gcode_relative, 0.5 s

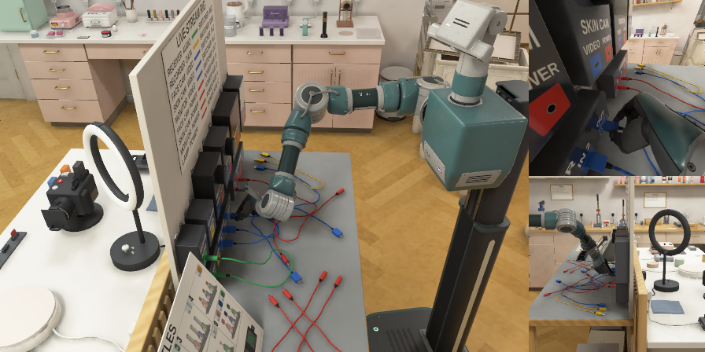R 633 -99 54, 61 -19 -77, -25 -97 3, 4, tips 14 35 122, 15 63 126, 7 46 62, -10 43 56, -22 41 51. Base. Camera 644 990 972, -7 -81 -58, -99 11 -3

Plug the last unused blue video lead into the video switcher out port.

G91 G1 X-3.6 Y2.3 Z1.0 A0.0 B0.0 C0.0 S0.0
M100 (thumb) -3.2 -12.2 8.6
M100 (index) -3.8 14.6 11.1
